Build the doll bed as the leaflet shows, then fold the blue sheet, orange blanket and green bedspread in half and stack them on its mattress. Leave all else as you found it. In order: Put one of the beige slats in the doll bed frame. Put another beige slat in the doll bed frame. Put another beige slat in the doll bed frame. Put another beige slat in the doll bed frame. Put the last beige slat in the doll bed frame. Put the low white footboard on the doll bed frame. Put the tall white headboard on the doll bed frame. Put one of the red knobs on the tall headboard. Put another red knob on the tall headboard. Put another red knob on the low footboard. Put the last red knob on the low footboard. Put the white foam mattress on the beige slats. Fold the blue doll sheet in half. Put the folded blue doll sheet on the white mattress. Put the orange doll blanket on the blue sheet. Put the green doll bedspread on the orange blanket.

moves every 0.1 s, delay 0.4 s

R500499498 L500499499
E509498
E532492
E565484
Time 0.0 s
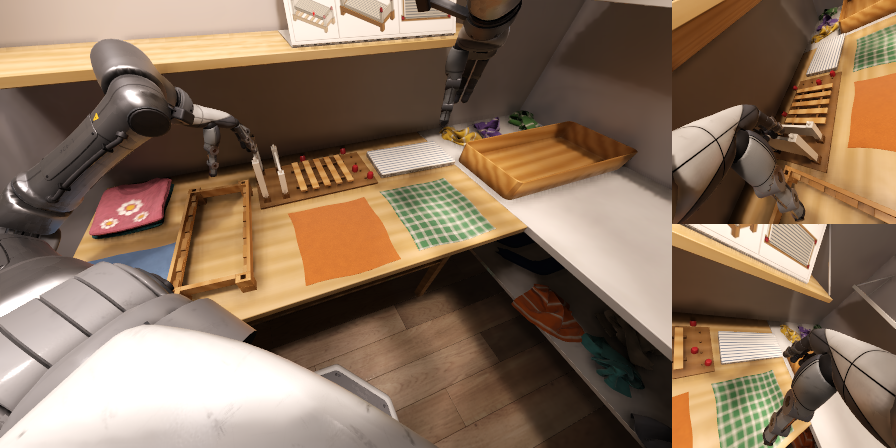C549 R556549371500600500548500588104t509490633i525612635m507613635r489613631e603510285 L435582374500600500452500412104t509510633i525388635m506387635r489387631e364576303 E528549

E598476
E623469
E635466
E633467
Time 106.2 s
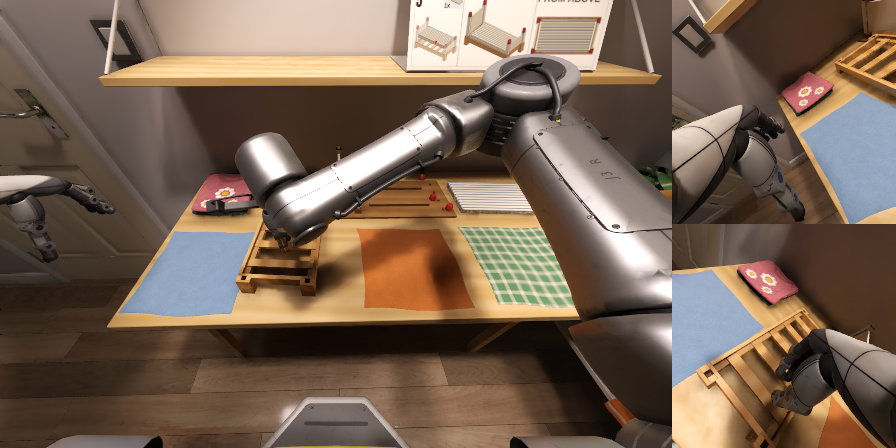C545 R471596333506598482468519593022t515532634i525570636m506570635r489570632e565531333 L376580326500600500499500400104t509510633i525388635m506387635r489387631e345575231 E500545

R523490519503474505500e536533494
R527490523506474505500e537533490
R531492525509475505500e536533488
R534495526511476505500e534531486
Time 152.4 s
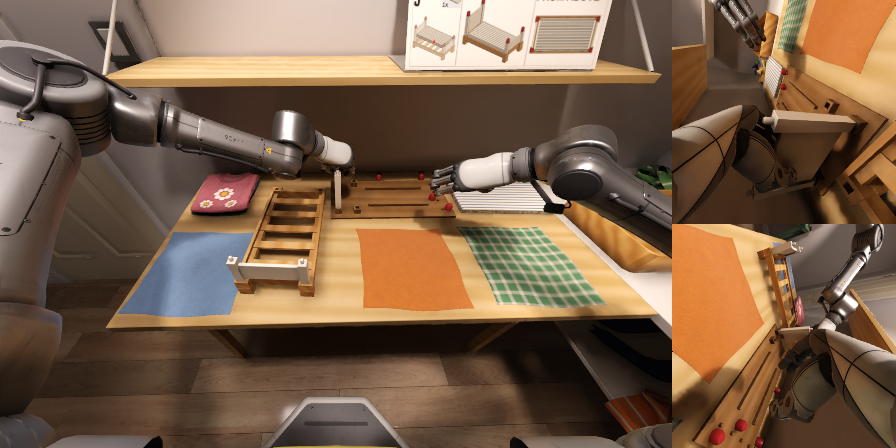C545 R573588366500575566400500500049t513518634i525584635m507584635r489584631e647572267 L502597404503578563400500504014t516466634i524429635m507443635r489441631e408525328 E500545

Li500506500
Li500507500
Li500507500
Li500507500
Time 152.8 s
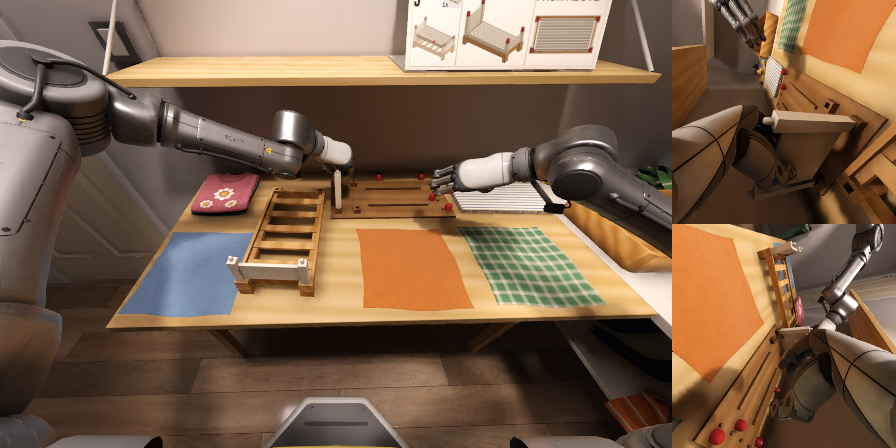C545 R573588366500575566400500500049t513518634i525584635m507584635r489584631e647572267 L502597404503578563400500504013t516467635i524432636m506443635r488445631e408525328 E500545

Li500507500
Lt502485496i499508497m500504498
Lt501496500i500503499m500502500
Lt500495499i500505499m500501500r500501500
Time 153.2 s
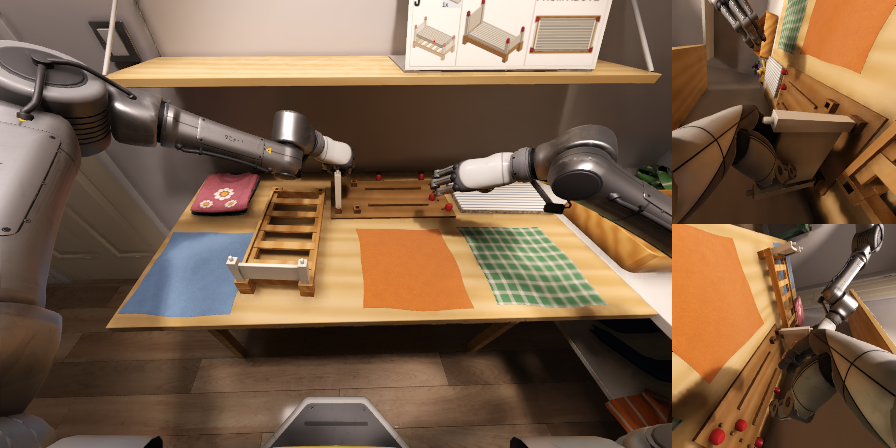C545 R573588366500575566400500500049t513518634i525584635m507584635r489584631e647572267 L502597404503578563400500504009t516467635i525440636m507443635r488445631e408525328 E500545

Lt501483495i498513496m499505498r500503499
Lt503470487i496520491m499508495r500504498
Lt504465484i494522489m499510494r500505498
Lt504465484
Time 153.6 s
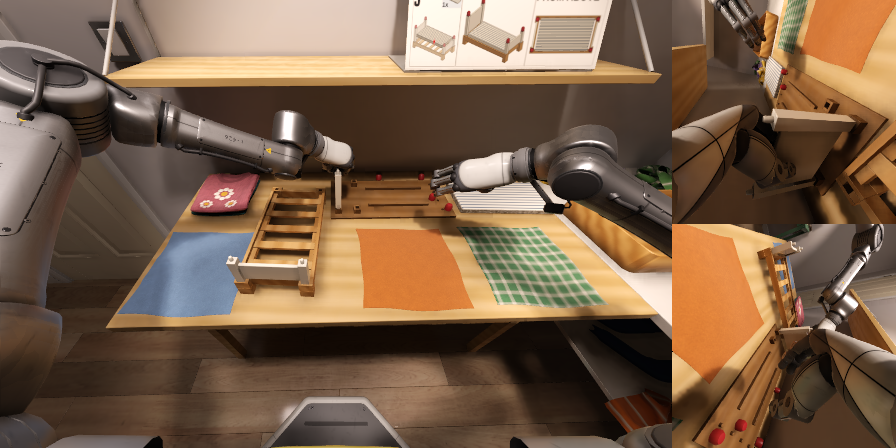C545 R573588366500575566400500500049t513518634i525584635m507584635r489584631e647572267 L502597404503578563400500504005t516465635i525443636m507444636r488444632e408525328 E500545

Lt504465484i496523489m499510495
Lt504465484
Lt504465484r501505498
Lt504465484
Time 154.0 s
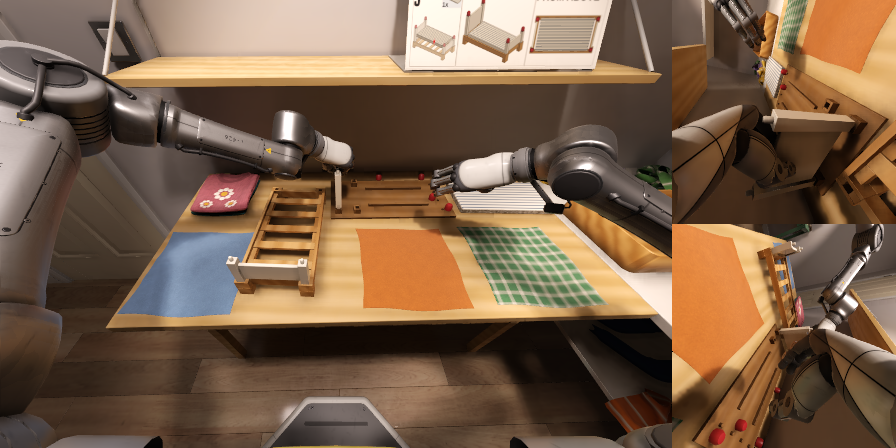C545 R573588366500575566400500500049t513518634i525584635m507584635r489584631e647571267 L502597404503578562400500504002t516463634i525445636m506445635r488446631e408525328 E500545

Lt504465484
Lt504465484
Lt504465484
Lt503465484
L499497499t503465484
L499495499t503465484
L499493499t503465484
L499492498t503465484
L499492498t503465484
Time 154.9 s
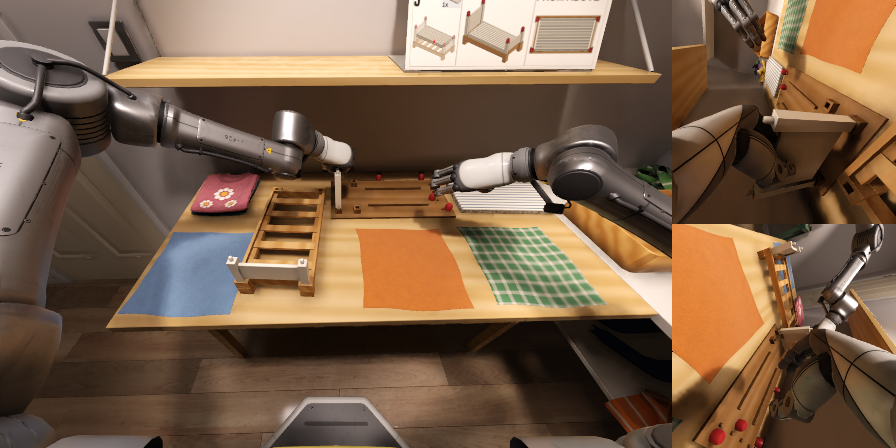C545 R573588366500575566400500500049t513518634i525584635m507584635r489584631e647572267 L502597404503578562400500504002t516463634i525445636m505445635r489446631e408525328 E500545

L499493498t503465484e506491499
L499493498t503465484e506491499
L500493498t503465484e506493500
L499493499t503465484e506493500
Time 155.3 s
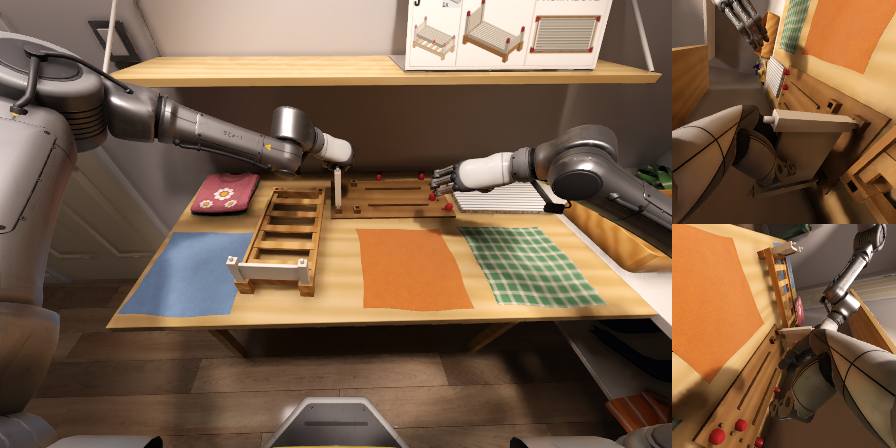C545 R573588366500575566400500500049t513518634i525584635m507584635r489584631e647571267 L502594404503578563400500504002t516463634i525445636m505445635r489446631e409522327 E500545

L499493499t503465484e505492499
L499494498t503465484e505493499
L499496498t503465484e505495500
Lt503465484e504498501
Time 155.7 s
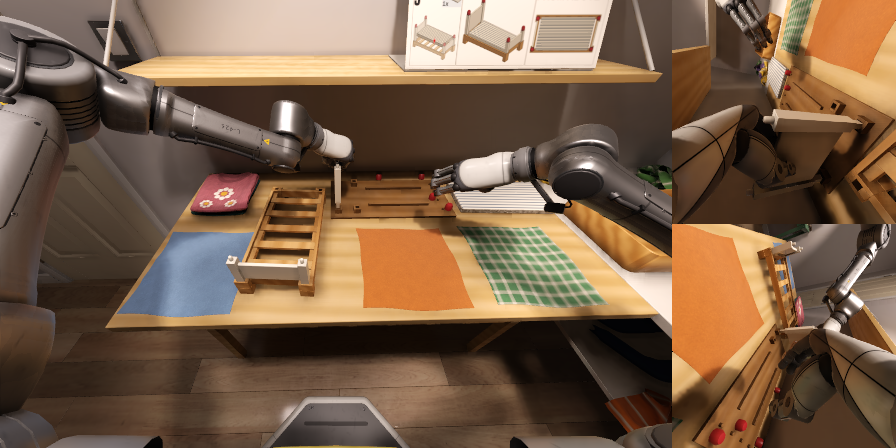C545 R573588366500575566400500500049t513518634i525584635m507584635r489584631e647571267 L502592404503578562400500504002t516464634i525445636m505445635r489446631e410519326 E500545

Lt503465484
Lt503465484
Lt503465484
L499498498500498501500t503465484
